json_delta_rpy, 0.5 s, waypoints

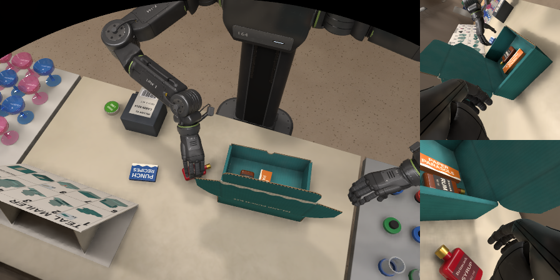R 540 -81 68, 13 -12 -98, 78 62 3, 66, tips 12 0 105, 18 79 105, 3 78 105, -11 79 103, -23 77 91. L 516 393 152, 32 -1 -95, -26 96 -9, 62, tips 13 -3 104, 18 -77 105, 3 -77 105, -10 -77 102, -23 -78 91. Base. Camera 900 115 942, -45 -18 -87, -33 94 -2

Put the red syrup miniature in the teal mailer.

{"right": {"position": {"x": -2.0, "y": 0.1, "z": -52.0}, "rotation": {"roll": 0.0, "pitch": 0.1, "yaw": 3.0}, "index": {"index_x": 0.0, "index_y": 0.2, "index_z": 0.0}, "middle": {"middle_x": 0.0, "middle_y": 0.2, "middle_z": 0.0}, "ring": {"ring_x": 0.0, "ring_y": 0.1, "ring_z": 0.0}, "little": {"little_x": -0.8, "little_y": 2.8, "little_z": -1.5}}, "left": {"position": {"x": -0.1, "y": -0.2, "z": 0.1}, "rotation": {"roll": 0.1, "pitch": 0.0, "yaw": 0.0}, "grip": 0.77, "thumb": {"thumb_x": -0.5, "thumb_y": -0.2, "thumb_z": 0.6}, "ring": {"ring_x": -0.7, "ring_y": 0.1, "ring_z": -0.1}, "little": {"little_x": 0.1, "little_y": 0.6, "little_z": -0.1}}, "base": {"forward": 0.0, "left": 0.1, "turn_left": 0.0}}
